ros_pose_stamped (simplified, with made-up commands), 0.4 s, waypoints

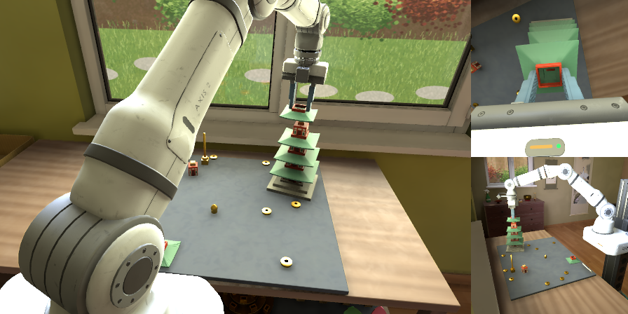R 675 -272 283, 0 1 -100, -26 -96 0, 37. Base. Camera -159 -167 600, 86 7 -51, 10 -99 2
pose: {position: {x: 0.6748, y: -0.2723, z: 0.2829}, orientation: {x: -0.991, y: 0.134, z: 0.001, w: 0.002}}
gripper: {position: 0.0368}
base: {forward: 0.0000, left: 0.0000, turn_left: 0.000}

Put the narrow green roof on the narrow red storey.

pose: {position: {x: 0.6745, y: -0.2830, z: 0.2727}, orientation: {x: -0.991, y: 0.136, z: -0.001, w: 0.001}}
gripper: {position: 0.0300}
base: {forward: -0.0005, left: 0.0000, turn_left: -0.001}
